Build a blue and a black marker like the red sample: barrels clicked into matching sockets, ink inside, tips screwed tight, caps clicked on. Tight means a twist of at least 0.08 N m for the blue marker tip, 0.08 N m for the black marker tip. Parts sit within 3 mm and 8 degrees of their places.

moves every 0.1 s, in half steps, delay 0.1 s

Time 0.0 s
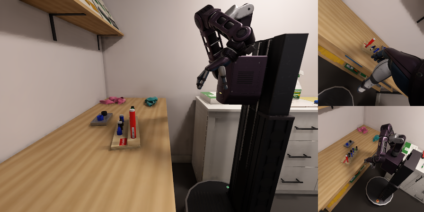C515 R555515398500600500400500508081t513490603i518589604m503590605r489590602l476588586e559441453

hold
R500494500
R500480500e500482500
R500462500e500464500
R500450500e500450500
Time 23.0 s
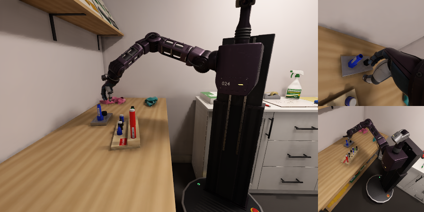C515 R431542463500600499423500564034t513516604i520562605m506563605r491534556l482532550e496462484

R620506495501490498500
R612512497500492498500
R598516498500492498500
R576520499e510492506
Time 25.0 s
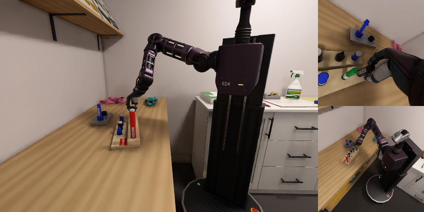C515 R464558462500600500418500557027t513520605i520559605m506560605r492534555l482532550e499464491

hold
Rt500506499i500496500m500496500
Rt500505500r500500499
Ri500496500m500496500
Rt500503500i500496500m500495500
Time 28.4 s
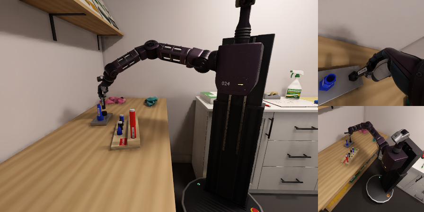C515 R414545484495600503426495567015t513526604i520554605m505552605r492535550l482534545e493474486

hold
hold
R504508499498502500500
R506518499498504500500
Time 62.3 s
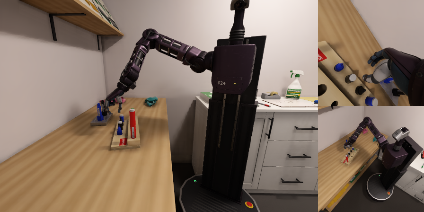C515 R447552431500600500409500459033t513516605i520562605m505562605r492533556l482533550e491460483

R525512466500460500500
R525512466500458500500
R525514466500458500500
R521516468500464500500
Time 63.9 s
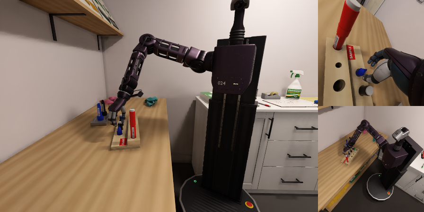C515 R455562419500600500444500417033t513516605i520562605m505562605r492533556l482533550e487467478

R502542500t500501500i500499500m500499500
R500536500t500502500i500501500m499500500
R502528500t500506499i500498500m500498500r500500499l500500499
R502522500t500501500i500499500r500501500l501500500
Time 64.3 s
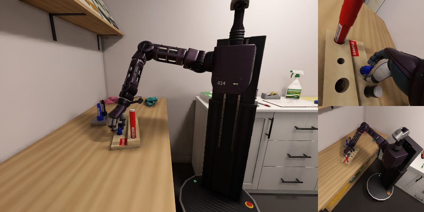C515 R455570419500600500444500417032t513518605i520562605m505562605r492533556l482533550e485476479

R502512500t500499500l500500501
Rl500500501
hold
Rt500505500i500496500m500495500
R502500500t500505500r500499500
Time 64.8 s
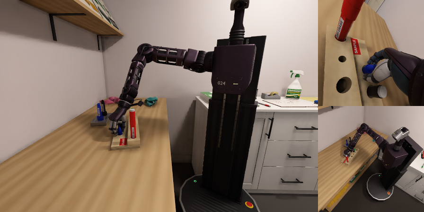C515 R455572418500600499444500417030t513518605i520561605m505560605r492534556l482533550e485479480

Rt500505500i500496500m500495500
Rt500504500i500496500m500496500
Rt500499500i500496500
Rt500501500i499500500m500499500
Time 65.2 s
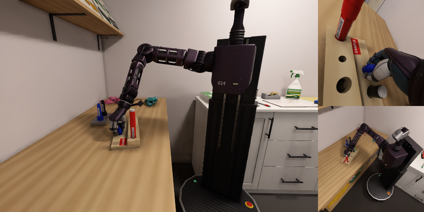C515 R455572418500600499444499417020t513523605i520556605m505555605r492533556l482533550e485479480

Rt500507498i499499500m500498499r500501499l500500499
Rt501510498r500500497l501500498
Ri500497500m500496499
Ri500496499l501500498
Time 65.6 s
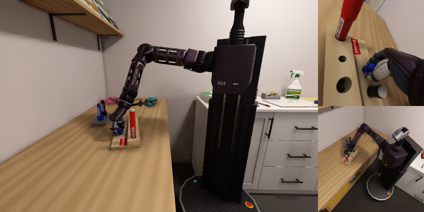C515 R455572418500600499444499417019t513524604i520557606m506555605r492534554l482533549e485479480

Rt500507498r500500498l500500498
Rr500500498l500500498
Rr500500498l500500498
Rr500500498l500500498
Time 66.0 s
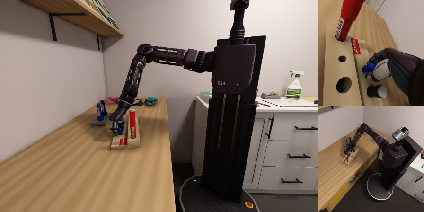C515 R455572418500600499444499417019t513524604i520556605m506555606r492533552l482533547e485479480

R502486500500502500500
R502464500500504500500
R496436511500508500500r499501499l500501499
R488414529500514500500
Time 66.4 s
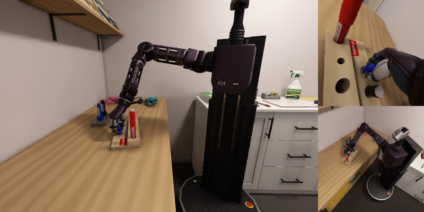C515 R455568419500600499442499418019t513524604i520556605m506555606r492533550l482533545e485477480

R478410554500520500500
R467420578502522500500
R461442589502520500500m499495498r500501499l500501499
R459466588502518500500
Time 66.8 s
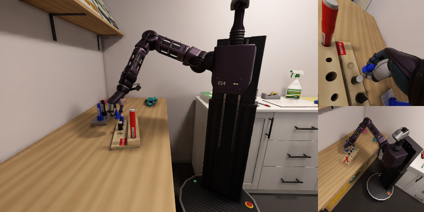C515 R450553430500600499433499426019t513524604i520556605m506555606r491534549l482534544e491461483

R467490571502514500500
R477504551502510500500
R488510527500506500500
hold
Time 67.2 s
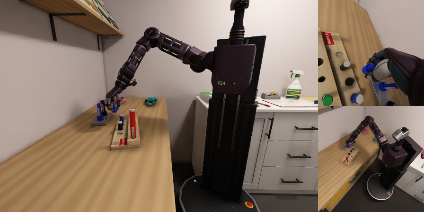C515 R444551442501600499427500432019t513524604i520556605m505554605r492535548l482535544e494457487

R501502504
R502498500502500501500
hold
hold
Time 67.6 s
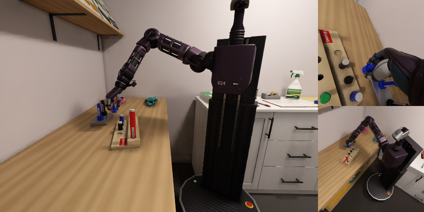C515 R443551443500600500426500433019t513524604i520556605m505554605r492535548l482535544e494458488

R502500500 B501500500
B510497497
B524493492
B538488487
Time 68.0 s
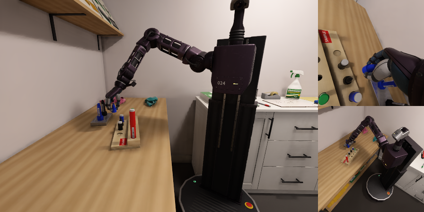C515 R442551443499600500426499433019t513524604i520556605m505554605r492535548l482535544e493458487

B544486485
B542487486
B531491490
B515495495
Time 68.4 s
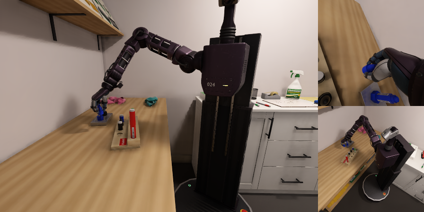C515 R425552437500600500423500436019t513524604i520556605m505554605r492535548l482535544e480458481

hold
hold
hold
hold
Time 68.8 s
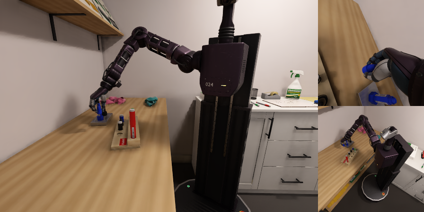C515 R425551438500600500423500437019t513524604i520556605m505554605r492535548l482535544e478458480

hold
hold
hold
R498492511500494500500
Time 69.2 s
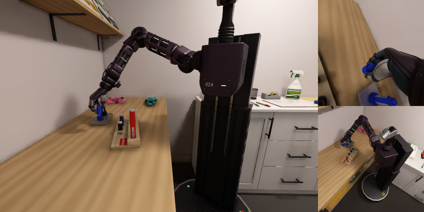C515 R425552438500600500423500437019t513524604i520556605m505554605r492535548l482535544e478458479

R492484520500486500500
R486474536500478500500
R482466547500472500500
R478462556500466502500
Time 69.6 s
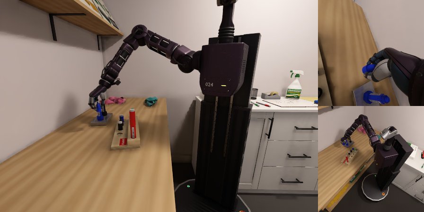C515 R423548442500600500430500429019t513524604i520556605m505554605r492535548l482535544e478456478

R479462560500464500500
R477462561500464500500
R479464558500464500500t499507499i499496499r500501500
R481472552500468500500
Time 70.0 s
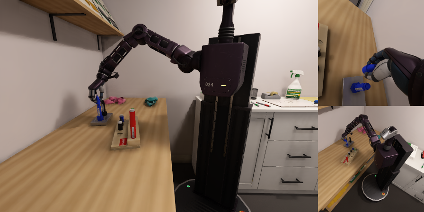C515 R418541454500600499449499414019t513524604i520556605m505554605r492535548l482535544e479455478

R484478545502474500500
R489490533502482500500
R493498522500488500500
hold
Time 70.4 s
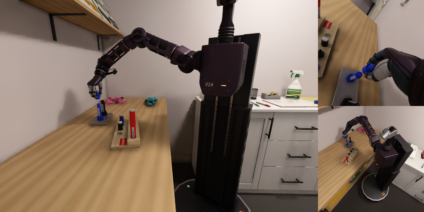C515 R415538462500600500463500407019t511523605i520555605m505554605r492536548l482535544e478459480

hold
hold
R504512499502500500500t501508498
R504526499
R502536500
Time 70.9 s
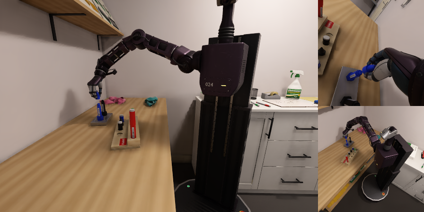C515 R414538463500600500465500406019t512523605i520555605m505554605r492536548l482535544e477461481

R502534500
R502528500
R503518497
R501514498
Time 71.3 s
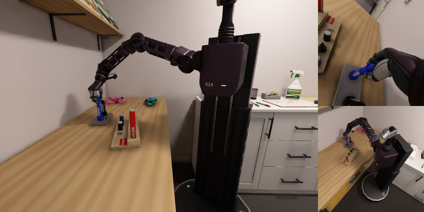C515 R415545463500600500465500406019t512524605i520555605m505554605r492536548l482535544e475465482

R504514499
hold
hold
hold
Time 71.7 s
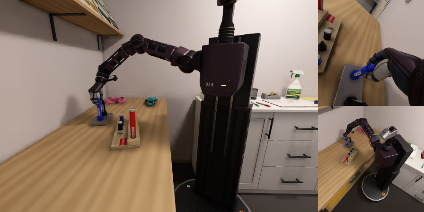C515 R415547463500600500465500406018t512523605i520555605m505554605r492536548l482535544e475467482

R501502498500512500500t502508498
R501504496500530500500t502509498m501496499r500500499
R501502496500564500500
R501502496500592500500t501509498
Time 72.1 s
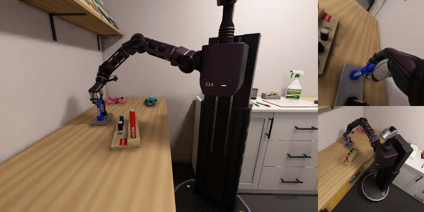C515 R415548463500600500457500410018t512523605i520555605m505554605r492536548l482535544e476465482

R504502499500608500500
R504502499500614500500
R502502500500614500500
R502502500500614498500
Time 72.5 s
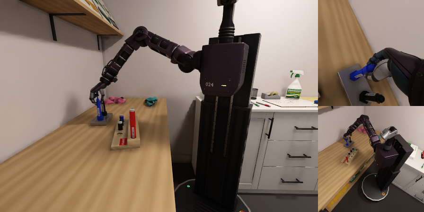C515 R415548463500600500411500454019t512523605i520555605m506554605r492536548l482535543e480456482

R502502500500614498500
R502502500502614500500e478508460
R502502500502614500500
R502502500500614500500e469522444
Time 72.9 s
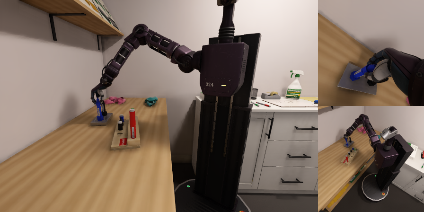C515 R415548463500600499404500527019t512523605i520555605m506554605r492536548l482535543e479455478

R502502500500614500500
R501502498500614500500
R501502498500614500500e467548438
R504502499500610500500t503509498i499496499l500500499
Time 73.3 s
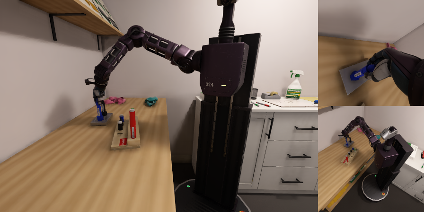C515 R414548463500600500448500585019t512523605i520555605m506554605r492536548l482535543e473460468

R503502497500586500500e477542444
R503502497500556498500
R503502497500528500500e491516471
hold
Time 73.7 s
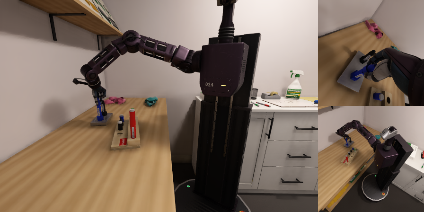C515 R415548463500600500503500600019t513523605i519555605m506554605r492536547l481535543e469467458

hold
hold
R502502500500498500500t501507498i500497499m499497499
R500502500500494500500t500502500i500499500m500499500
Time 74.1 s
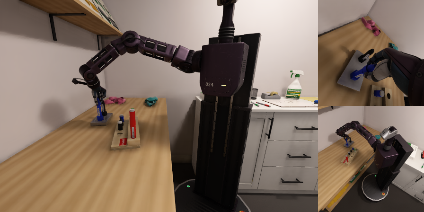C515 R415548463500600500508500600019t513523605i520555605m506554605r492536547l481535543e468467456

R500504502500486500500t500499500i500501500m500501500
R500504502500472500500t500497500i500503500m501503500
R500504502500440500500t500495500i500505500m500505500
R500500502500410500500t500495500m500507500r500500501l500499503
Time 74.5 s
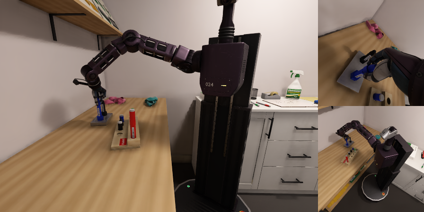C515 R414548463500600500495500600023t513521605i520557605m506556605r492536547l481535543e469466457

R502498500500392500500t500497500m500504500r500498505e527450547
R504496499500388500500t500499500m500502500r500499504l501499505
R503498497500388500500l501499502e528464551
R504500499498388500500t500501500r500500502l500500501
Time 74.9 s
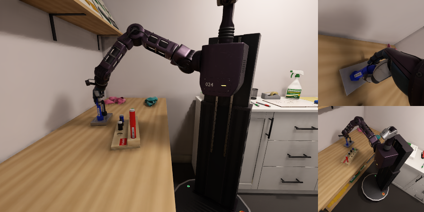C515 R414548463500600500430500572031t513517605i520561605m506561605r492534551l482534547e474457466

R502500500498388500500l500500501
R502498500498386500500r500500502l500500502
R502498500500388500500r500500502
R502498500500388502500
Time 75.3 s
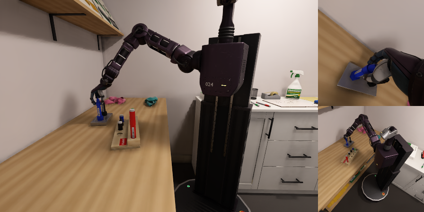C515 R414549463501600500400501504030t513518605i520561605m506561605r492534553l482533548e479454478

R501500498500388502500l500500501
R501500498500388500500r500500501e487538515
R501498498500388500500
R502500500500388498500t500502500
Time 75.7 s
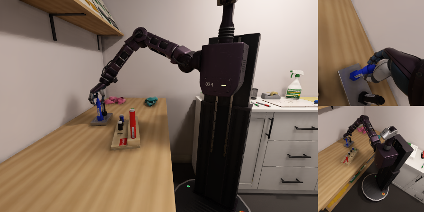C515 R414548463500600501425500434030t513518605i520561605m506561605r492534555l482533549e479458483

R501498498498388499500t500507499i500498500m500497500l501500500
R502500500500392498500t500506500i500496500m500495500l501500501
R504500501500422500500t500503500i500495500
R505500503500458500500t499499500i500495500m500495500
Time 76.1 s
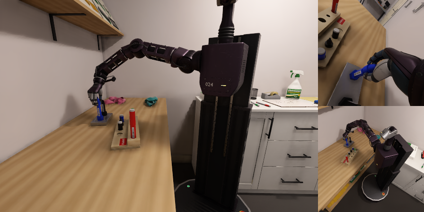C515 R414549463500600501488501401023t513522605i520558605m506558605r492534555l482533550e474472483

R506498499500484500500t500501500i500499500m500499500
Rt500506498i500498499m500498499r500500499l500500499
R503500497500512500500t500508498r500500497l500500498
R503500495498530500500t500508498i499497499m500498499e510474508
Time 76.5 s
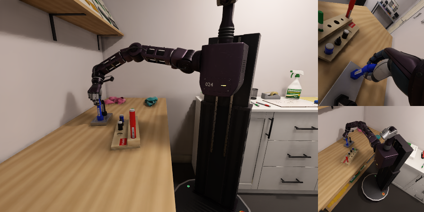C515 R414549463500600501500501400020t513523604i520556605m506555605r492534555l482533550e472478482

R504500493498562500500i499496499m499497499l500500498
R503500495500590500500r500500498l500500498
R504498499500608500500t502508498i500496499m500496499r500500498
R504498501500612500500t502510498r500500498l501500498
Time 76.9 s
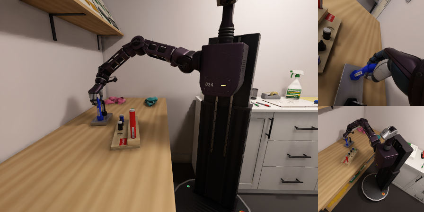C515 R415549463500600500456500410019t512524604i520556605m505555605r492534552l482533547e475468484

R502500500500612500500t502511497i499495499m500496498r500500498
R502500500500612500500r500500498l500501498
R502498500500612500500m500495498r500500498l500500498
R502498500502610500500i499494499r500501498l500500498
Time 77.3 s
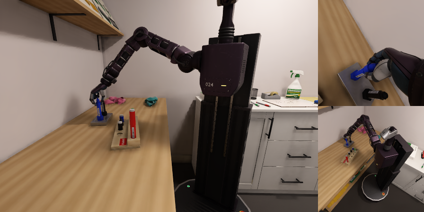C515 R415549463500600499407500464018t512525604i520556605m505555604r492534549l482534545e480457483

R500498500502612500500
R500498498502612500500
R501498498502612500500
R501500498502610500500t503511497r499501499l500501499
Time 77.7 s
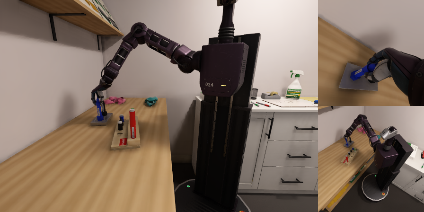C515 R415549463501600499407501538018t512524604i520555605m506555604r492535548l482534543e478454474

R502498500500610502500e470530443
R502498500500610502500
R500498500500610500500
R502498500500606498500
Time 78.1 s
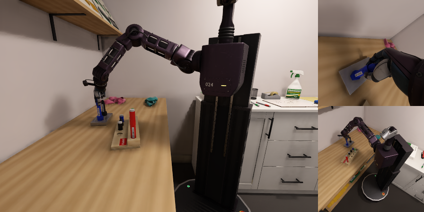C515 R415549463500600500457500590018t513524604i520556605m506555604r491536547l482535543e473458463

R502498500500584498500
R502498500500556500500
R502498500500526502500
hold
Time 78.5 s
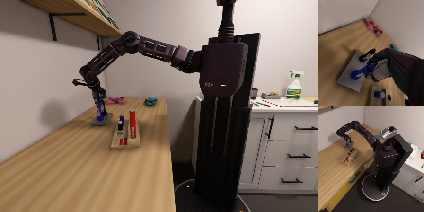C515 R415549463500600500507500600018t513524604i520556605m506554604r491536547l482535543e468468457

hold
R502498500500500500500
hold
Rt501506499i500497499m500498500
R502498501500496500500t500499500i500499500m500499500
R502498501500490500500t500498500i500502500m500502500
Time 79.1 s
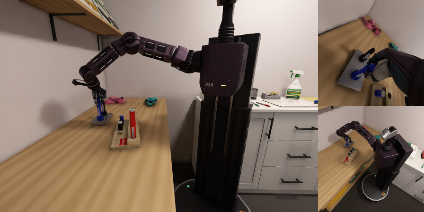C515 R415549463500600500508500600019t513524604i520556605m506555605r491536547l482535543e468468456

R500496502500480500500t500496500i500504500m500504500e505486503
R499494502500456500500i500504500
R500494502500424500500
R502498501500398500500t500498500m500502500r500498502l500499502
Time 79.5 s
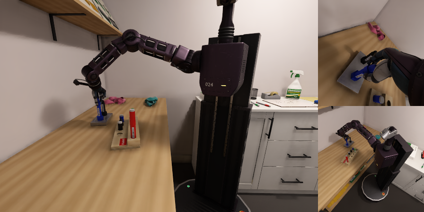C515 R414549463500600500488500599027t513520604i520560605m506559605r491536547l482535543e469465457

R504498501500388500500i500501500r500498503l501498502e528452551
R504498499500388500500
R504498499500388500500l501499502
R504500499498388500500r500500502l500501503e526484560
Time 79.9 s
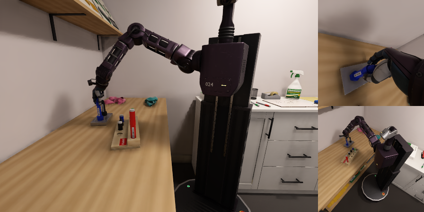C515 R414548463500600500424500565029t513519604i520561606m506560605r491534550l482533545e474456467

R502500500498388500500l500501503
R502498500500388500500r500501503l500500502
R501498498500388500500r500500503l500499502
R501498498500388500500r500500503l500499502
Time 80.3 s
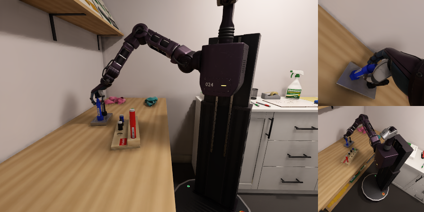C515 R415548463501600500400501495030t513518604i520561606m506560605r491534552l482533548e479454478

R500500498498388500500
R500500500498388500500
R502500500498388500500r500500501
R501498498500386500500t500503500i500498500m500499500
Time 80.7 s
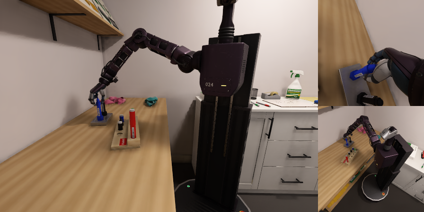C515 R414549463500600500431500428030t513518604i520561606m506560605r491534555l482532550e478459482

R503498495500386500500t500508499i500495499m499497499r500500499l501501499
R504498499500406500500t500504500i500494500m500496500r500500501l501501501
R505500503500440498500t500499500i500495500m500496500
R504498501500472498500i500501500m500497501r500500501l500500501
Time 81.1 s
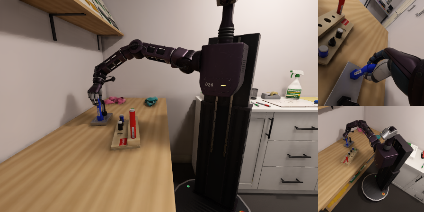C515 R414549463500600501492500400022t513523604i520557605m505557605r491534555l482533550e473473482

R504498499500490500500t499501500i500498499m500501500
R505498497500504500500t500507499i499496499m500499499r500500499l500500499
R505502495500520500500t501511498i499494499m500497499r500500497l500500498
R505502495498546500500m500497499
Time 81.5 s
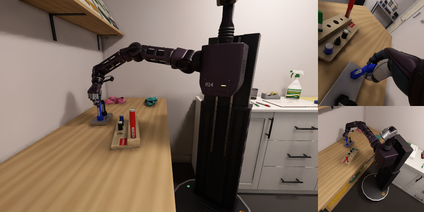C515 R414549463500600501498501400020t513523604i520556605m505556604r491534555l482533550e472477481

R505500495498578500500t501509498i499495499m500497499l501500498
R503500497500600500500t501510498i499494499m500497499r500500498l501500498
R504500501502610500500t502511497m500496499r500500498
R502500501502612500500t503512497i499494498r500500498l500500498
